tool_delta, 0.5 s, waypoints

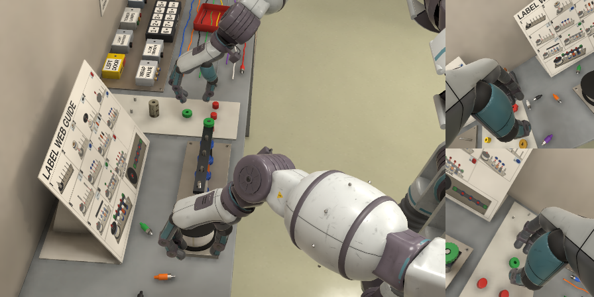R -52 1128 1473, 1 100 0, -99 1 10, 41, tips 21 27 153, 33 89 155, 9 88 154. L -26 1013 841, 0 100 1, 100 0 -8, 44, tips 21 -26 153, 30 -90 155, 6 -90 154. Base. Camera 2088, 1 67 74, 100 -2 0

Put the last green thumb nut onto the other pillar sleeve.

R497502529499501500500t500500500i500500500m500501500 L500500500t500501500i500501500m500500500 B500500500
